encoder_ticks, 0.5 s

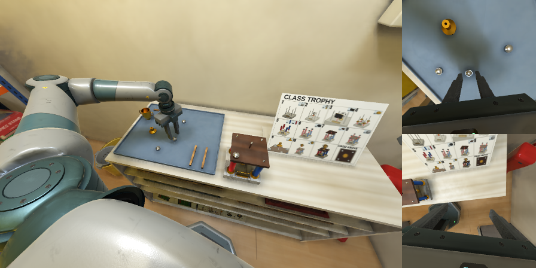R joints 119 59 -94 106 -70 106 -132, 527 -371 356, 0 0 -100, 0 -100 0, 128. L joints 80 71 -92 121 -99 82 -51, 477 392 53, 0 0 -100, 98 -21 0, 40. Torso joints 682. Head 28 49. Camera 124 37 605, 58 31 -75, 47 -88 0
3402,2723,974,3249,1252,3249,551,128,2955,2850,1004,3427,922,2978,1473,40,682,2364,2602

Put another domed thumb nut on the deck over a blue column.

3401,2723,974,3249,1252,3249,551,128,2952,2849,1001,3428,919,2974,1477,40,683,2364,2602
